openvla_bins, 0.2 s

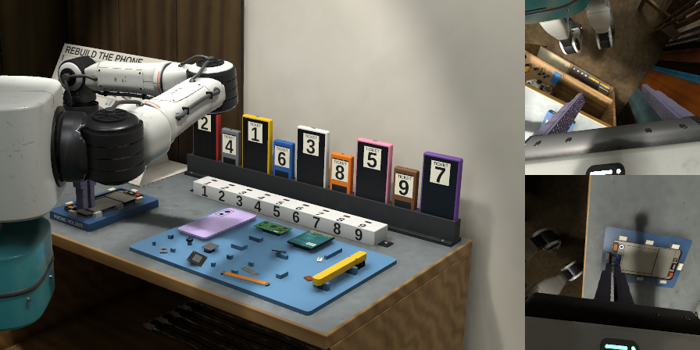R -354 53 1740, -1 95 31, 62 -24 75, 6. L -626 -28 1557, -1 95 31, -100 0 -3, 128. Camera 639, 1 -95 -31

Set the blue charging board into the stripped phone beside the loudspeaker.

128 130 129 128 128 128 13 128 128 128 128 128 128 255
